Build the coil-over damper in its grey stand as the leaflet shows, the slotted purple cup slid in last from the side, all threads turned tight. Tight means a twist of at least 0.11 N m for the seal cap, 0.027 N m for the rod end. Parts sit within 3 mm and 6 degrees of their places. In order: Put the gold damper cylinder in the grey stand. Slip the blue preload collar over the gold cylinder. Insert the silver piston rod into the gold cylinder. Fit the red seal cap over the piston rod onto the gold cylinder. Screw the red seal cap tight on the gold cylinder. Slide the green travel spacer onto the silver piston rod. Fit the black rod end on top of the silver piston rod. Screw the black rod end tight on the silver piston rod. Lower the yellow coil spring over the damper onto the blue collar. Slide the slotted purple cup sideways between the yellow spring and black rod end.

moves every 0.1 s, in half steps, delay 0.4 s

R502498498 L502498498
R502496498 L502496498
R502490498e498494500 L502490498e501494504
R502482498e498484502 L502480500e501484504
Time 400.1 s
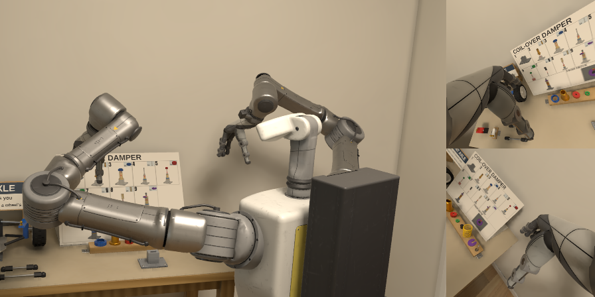C512 R515607723500600500435500576104t509490633i525612635m507613635r489613631e607586735 L412613668500600500565500424104t509510633i525388635m506387635r489387631e407603571

R502472498e498474502 L502470498e499474504
R502464498e498468502 L502464498e499468504
R502458500e496462501 L502458498e501462504
R502450500e496458501 L502450500e501456506
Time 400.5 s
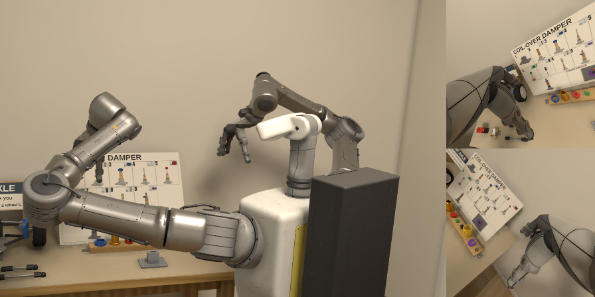C512 R515605723500600500435500576104t509490633i525612635m507613635r489613631e607584735 L412612668500600500565500424104t509510633i525388635m506387635r489387631e407601571

R502446498e494456501 L502444498e501454506
R502450498e496458501 L502450498e501458506
R502456498e496462501 L502458498e501462504
R502462498e498464502 L502462500e499466504
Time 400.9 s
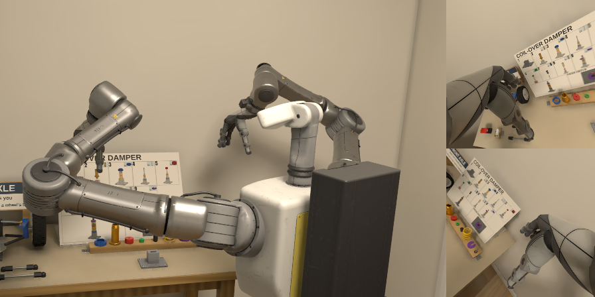C512 R515596724500600500435500576104t509490633i525612635m507613635r489613631e607576735 L412603668500600500565500424104t509510633i525388635m506387635r489387631e407593571

R502460498e498462502 L502460500e499462504
R502456500e498458502 L502456498e500460502
R502454498e498458500 L502454498e500458502
R502460498e498462500 L502460498e501462504
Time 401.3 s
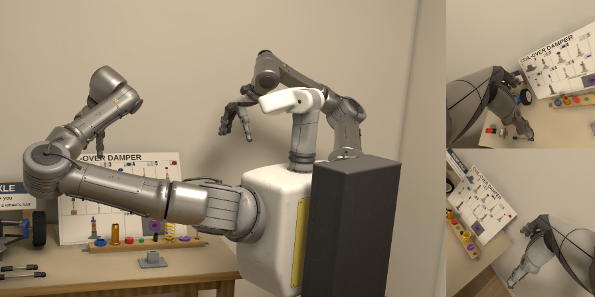C512 R515587723500600500435500576104t509490633i525612635m507613635r489613631e607567735 L412593668500600500565500424104t509510633i525388635m506387635r489387631e407584572

R502462498e496466503 L502462498e499466504
R502458500e496462503 L502458498e499462504
R502454498e496458503 L502452498e501458504
R502456498e498458500 L502454498e501458504
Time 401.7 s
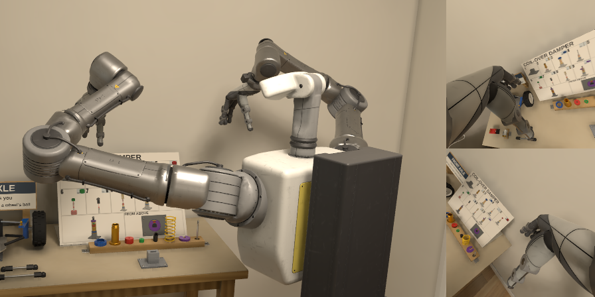C512 R515578723500600500435500576104t509490633i525612635m507613635r489613631e607558735 L412584668500600500565500424104t509510633i525388635m506387635r489387631e407575572

R502458498e498462500 L502458498e501462504
R502460498e496464501 L502460498e501464504
R502462498e496466503 L502464500e499466504
R502460498e498462502 L502460500e499464504
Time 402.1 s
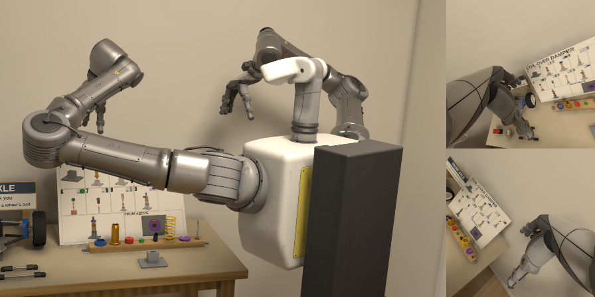C512 R515570723500600500435500576104t509490633i525612635m507613635r489613631e607551735 L412576668500600500565500424104t509510633i525388635m506387635r489387631e407568572

R502458498e498460502 L502456498e499460504
R504452497e496458501 L502452498e501456504
R504456497e496462501 L504456497e501460504
R502462498e498466502 L502462498e499466504
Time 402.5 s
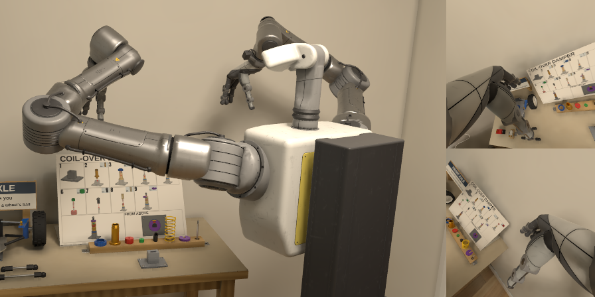C512 R515561723500600500435500576104t509490633i525612635m507613635r489613631e607541735 L412567668500600500565500424104t509510633i525388635m506387635r489387631e407558572

R502462500e496464503 L502460498e499464504
R502456500e496458503 L502456498e499458504
R502452498e496456501 L502452498e501456504
R501454496e496458501 L502454498e501460504
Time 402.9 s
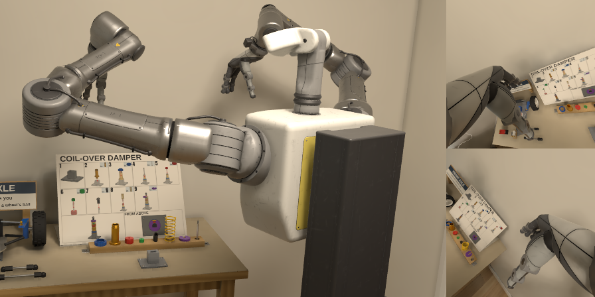C512 R516553723500600500435500576104t509490633i525612635m507613635r489613631e607534735 L412559668500600500565500424104t509510633i525388635m506387635r489387631e407551571

R502458498e498462500 L502458498e499462506
R502464498e498464502 L502462498e499466504
R502470498e501466504 L502470498e498466502
R502476498e498474502 L504476499e498474502
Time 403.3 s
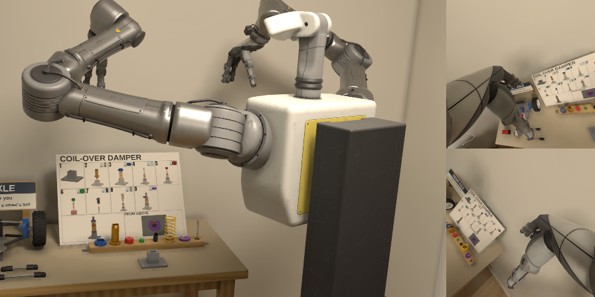C512 R515543723500600500435500576104t509490633i525612635m507613635r489613631e607523735 L412549668500600500565500424104t509510633i525388635m506387635r489387631e407540571

R502486498e498488502 L504486497e501486504
hold
R502496500
hold
